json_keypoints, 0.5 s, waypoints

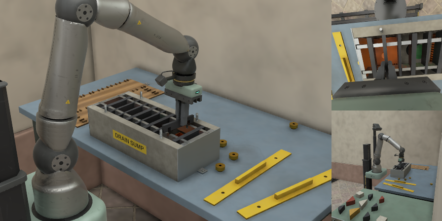R 433 -79 127, -7 0 -100, 0 100 0, 8. Base. Camera -528 -1010 777, 63 65 -42, 72 -70 -2
{"arm": {"points": [441.3, -79.4, 246.2, 432.6, -93.1, 126.5, 432.5, -65.6, 126.6]}, "base": [0.0, 0.0, 0.000]}

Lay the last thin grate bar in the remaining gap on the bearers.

{"arm": {"points": [439.4, -79.5, 232.7, 434.9, -89.7, 112.8, 434.8, -69.7, 112.8]}, "base": [0.0, 0.6, 0.000]}
